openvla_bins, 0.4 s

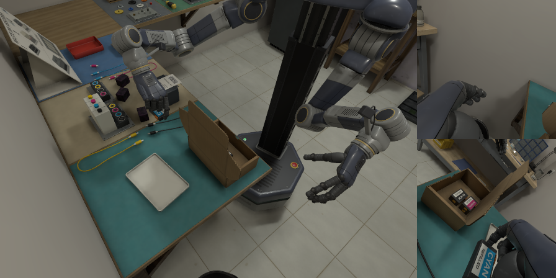R -171 -98 828, -8 68 73, 68 57 -46, 41, tips 15 9 124, 15 84 125, 6 45 63, -11 42 56, -22 42 51. L 273 97 653, -79 27 56, 17 -77 61, 96, tips 15 12 123, 21 -106 124, 4 -106 125, -13 -107 122, -28 -104 102. Base. Camera 1562, 1 -62 -78

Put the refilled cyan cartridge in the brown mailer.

179 92 147 127 131 132 68 128 128 128 128 128 128 128 128 128 128 128 128 128 128 128 128 128 128 128 128 128 255 128 128 128 128 128 128 128 128 128 128 128 128 128 128 128 128 128 128
